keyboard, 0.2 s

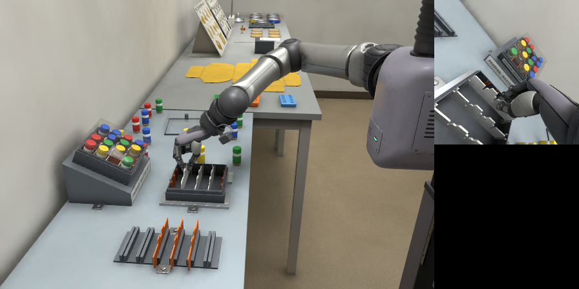R -76 478 868, -8 100 1, -99 -8 13, 0, tips 13 35 104, 20 44 105, 6 45 105, -8 34 48. Base. Camera 533, 0 43 90, 100 0 0

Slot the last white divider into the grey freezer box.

> a1 f10
